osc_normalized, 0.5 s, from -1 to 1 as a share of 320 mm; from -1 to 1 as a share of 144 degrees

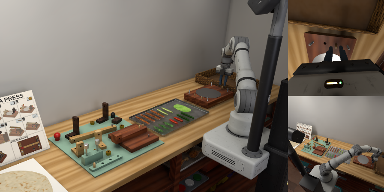R 526 -524 92, 0 1 -100, -98 -20 0, 21. Base. Camera -606 1355 890, 66 -64 -40, -69 -73 4

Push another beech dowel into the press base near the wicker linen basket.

[0.000, 0.001, -0.001, 0.000, 0.000, 0.000, 0.99, 0.000, 0.000, 0.000]
